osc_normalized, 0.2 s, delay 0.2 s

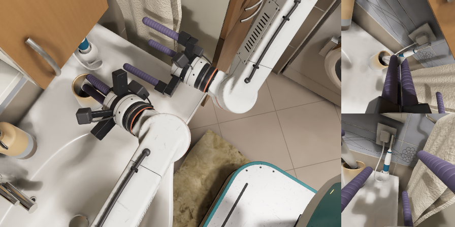R 646 -153 146, 100 3 -2, 3 -45 89, 116. L 674 0 186, 88 -14 -45, 32 -52 79, 10. Camera 386 134 912, 14 -22 -96, -84 -54 0

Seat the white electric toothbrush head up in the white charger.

[0.000, 0.000, 0.000, 0.000, 0.000, 0.000, -1.00, 0.067, -0.011, -0.124, 0.028, 0.149, 0.003, 1.00]
